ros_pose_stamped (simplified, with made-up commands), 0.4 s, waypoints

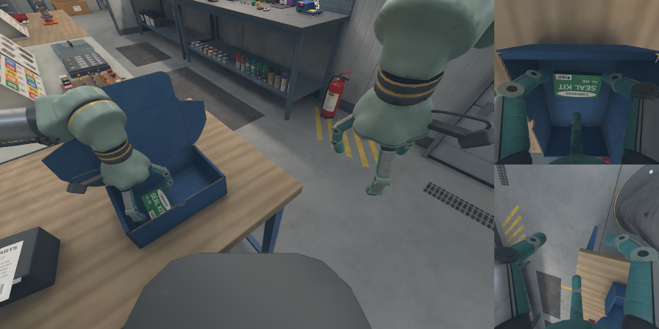R 364 -219 231, 15 -23 -96, -25 93 -26, 98, tips 0 -59 147, 48 28 147, -48 28 147. L 398 256 65, 0 0 -100, 34 94 0, 94, tips 0 53 147, 45 -25 147, -52 -30 147. Base. Head 0 46. Camera 106 1 490, 69 0 -72, 0 -100 0
right_pose: {position: {x: 0.3644, y: -0.2193, z: 0.2309}, orientation: {x: -0.134, y: 0.981, z: -0.125, w: 0.061}}
right_gripper: {position: 0.0979}
right_thumb: {thumb_x: 0.0000, thumb_y: -0.0594, thumb_z: 0.1468}
right_index: {index_x: 0.0481, index_y: 0.0280, index_z: 0.1468}
right_middle: {middle_x: -0.0483, middle_y: 0.0277, middle_z: 0.1471}
left_pose: {position: {x: 0.3977, y: 0.2559, z: 0.0646}, orientation: {x: 0.173, y: 0.985, z: 0.000, w: 0.001}}
left_gripper: {position: 0.0936}
left_thumb: {thumb_x: 0.0000, thumb_y: 0.0526, thumb_z: 0.1468}
left_index: {index_x: 0.0454, index_y: -0.0255, index_z: 0.1467}
left_middle: {middle_x: -0.0516, middle_y: -0.0302, middle_z: 0.1468}
base: {forward: 0.0000, left: 0.0000, turn_left: 0.000}
head: {pan: 0.001, tilt: 0.803}

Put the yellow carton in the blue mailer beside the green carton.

right_pose: {position: {x: 0.3124, y: -0.2795, z: 0.2839}, orientation: {x: -0.231, y: 0.950, z: -0.203, w: 0.062}}
right_gripper: {position: 0.1020}
right_thumb: {thumb_x: 0.0000, thumb_y: -0.0589, thumb_z: 0.1464}
right_index: {index_x: 0.0514, index_y: 0.0296, index_z: 0.1465}
right_middle: {middle_x: -0.0513, middle_y: 0.0292, middle_z: 0.1463}
left_pose: {position: {x: 0.3547, y: 0.1908, z: 0.1316}, orientation: {x: 0.122, y: 0.993, z: -0.001, w: 0.002}}
left_gripper: {position: 0.0897}
left_thumb: {thumb_x: 0.0000, thumb_y: 0.0526, thumb_z: 0.1471}
left_index: {index_x: 0.0452, index_y: -0.0257, index_z: 0.1470}
left_middle: {middle_x: -0.0456, middle_y: -0.0262, middle_z: 0.1468}
base: {forward: -0.0001, left: 0.0001, turn_left: -0.001}
